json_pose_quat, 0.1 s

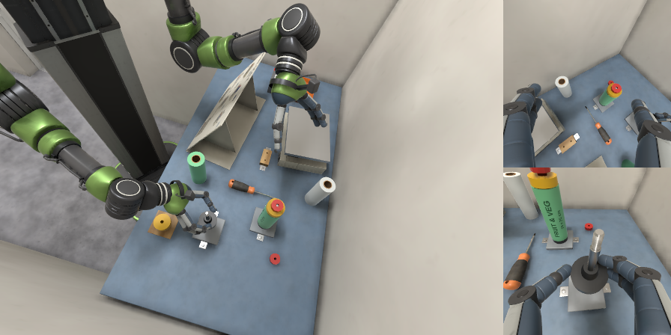R 561 31 134, 71 39 -59, 56 -82 14, 42, tips 0 -30 144, 12 24 145, -12 34 146. L 568 310 361, 70 -2 -71, -3 -100 -1, 126, tips 0 75 145, 12 -74 147, -12 -74 147. Base. Camera 719 -46 815, -28 38 -88, 61 78 13
{"right": {"position": [0.561, 0.031, 0.134], "rotation": [0.075, -0.842, -0.292, -0.448], "gripper": 0.042, "thumb": [0.000, -0.030, 0.144], "index": [0.012, 0.024, 0.145], "middle": [-0.012, 0.034, 0.146]}, "left": {"position": [0.568, 0.310, 0.361], "rotation": [0.004, 0.925, -0.017, 0.381], "gripper": 0.126, "thumb": [0.000, 0.075, 0.145], "index": [0.012, -0.074, 0.147], "middle": [-0.012, -0.074, 0.147]}, "base": [0.000, 0.000, 0.000]}

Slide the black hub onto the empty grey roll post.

{"right": {"position": [0.560, 0.031, 0.085], "gripper": 0.027, "thumb": [0.000, -0.023, 0.143], "middle": [-0.012, 0.023, 0.144]}, "left": {"rotation": [0.004, 0.924, -0.017, 0.381]}}
